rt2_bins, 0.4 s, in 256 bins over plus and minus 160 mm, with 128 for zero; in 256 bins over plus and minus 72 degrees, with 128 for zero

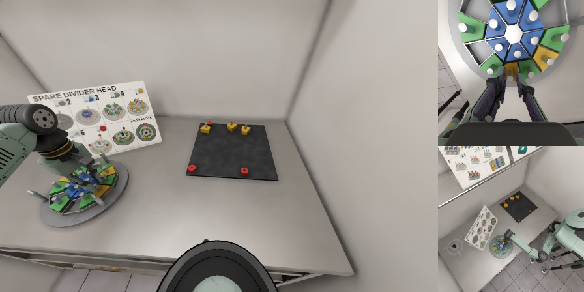R 523 414 85, 0 0 -100, 96 -27 0, 21. Base. Camera 239 -2 508, 73 -2 -68, -2 -100 0

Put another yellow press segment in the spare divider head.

0 162 94 154 128 128 126 211 128 128 128
